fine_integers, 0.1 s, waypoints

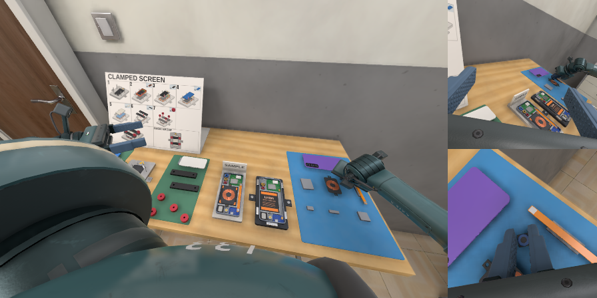R 652 -150 19, 57 -14 -81, -24 -97 -1, 15. L 258 431 250, 87 -49 -7, -48 -86 17, 110. Base. Camera 98 45 513, 61 40 -68, 55 -84 0
65160,-14979,1917,29016,-3539,9459,1479,25839,43073,24972,19830,-3473,17691,11000,0,0,0

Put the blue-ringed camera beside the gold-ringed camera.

65160,-14979,2917,29058,-3410,9466,1229,25840,43071,24970,19834,-3470,17692,11000,-24,-65,0
